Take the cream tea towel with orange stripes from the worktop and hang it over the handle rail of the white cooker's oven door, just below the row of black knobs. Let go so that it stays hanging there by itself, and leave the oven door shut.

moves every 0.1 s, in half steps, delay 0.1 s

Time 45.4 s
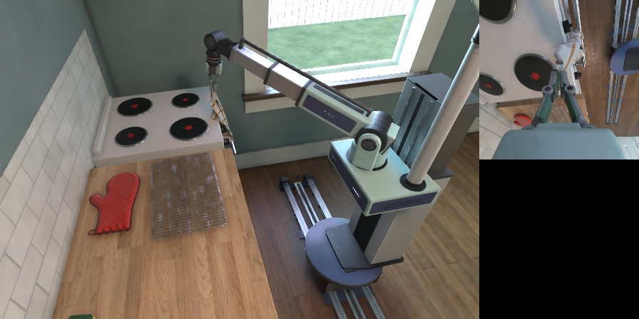C542 R461678580489599498599511491002e487629568

R488542570499514497500
R487548568501504498500
R489554562502494501500
R490558558502484501500
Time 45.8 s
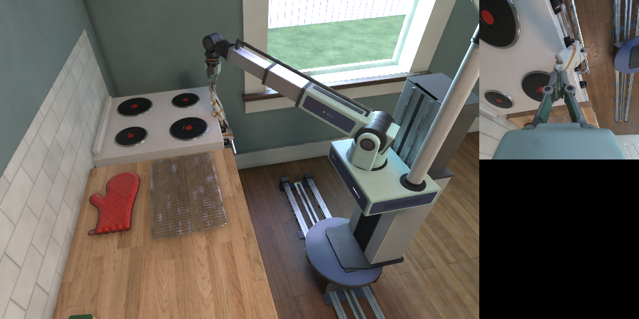C542 R458684592490599498598510483002e484634579

R492558553502482501500
R494542538502486501500
hold
hold
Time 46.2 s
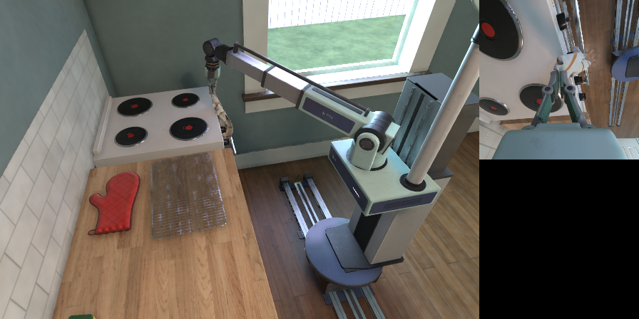C542 R457694600490599498599510491002e482642587

hold
hold
hold
hold
